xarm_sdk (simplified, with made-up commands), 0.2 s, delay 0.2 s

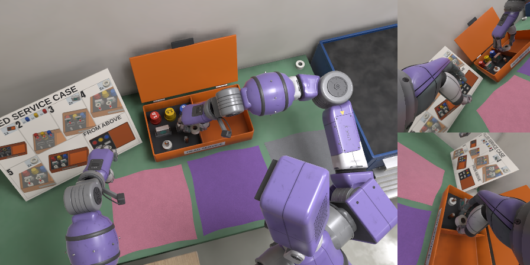R 571 -26 106, 7 -7 -99, 71 70 0, 24, tips 15 26 124, 24 65 125, 6 65 125, -10 43 56. L 590 258 203, 13 -11 -98, -75 64 -17, 37, tips 15 -20 124, 21 -73 126, 4 -73 125, -12 -73 121. Base. Camera 114 297 1300, 33 -25 -91, -64 -77 -3
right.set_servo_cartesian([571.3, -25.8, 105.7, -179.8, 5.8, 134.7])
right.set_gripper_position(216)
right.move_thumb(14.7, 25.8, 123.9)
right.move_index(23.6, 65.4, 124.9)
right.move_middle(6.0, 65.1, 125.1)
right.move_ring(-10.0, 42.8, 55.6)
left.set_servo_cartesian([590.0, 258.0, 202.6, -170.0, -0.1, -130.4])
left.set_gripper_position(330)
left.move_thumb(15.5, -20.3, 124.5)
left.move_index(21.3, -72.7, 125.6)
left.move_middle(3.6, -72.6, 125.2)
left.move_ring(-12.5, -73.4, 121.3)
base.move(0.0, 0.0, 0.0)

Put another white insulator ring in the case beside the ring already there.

right.set_servo_cartesian([581.6, 5.6, 76.0, -180.0, 5.9, 134.7])
right.set_gripper_position(88)
right.move_thumb(15.2, 38.9, 120.4)
right.move_index(22.9, 60.5, 124.1)
right.move_middle(5.8, 58.3, 122.1)
right.move_ring(-9.9, 41.9, 56.2)
left.set_servo_cartesian([589.9, 257.9, 202.7, -169.9, -0.2, -130.4])
left.set_gripper_position(329)
left.move_thumb(15.2, -20.0, 124.4)
base.move(-0.1, -0.1, 0.0)
